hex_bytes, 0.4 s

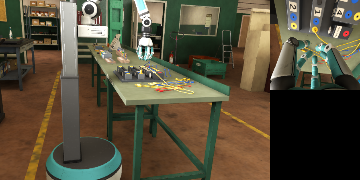R 81 216 1673, -1 100 1, 87 1 -49, 41, tips 0 -36 147, 16 -5 146, 14 20 147, -15 19 146, -15 -5 147. Base. Camera 1259, 1 26 96, 100 -4 0

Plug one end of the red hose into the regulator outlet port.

549C4E8578567DE22CBDC800800800800800800800800800800800800800800800800800800
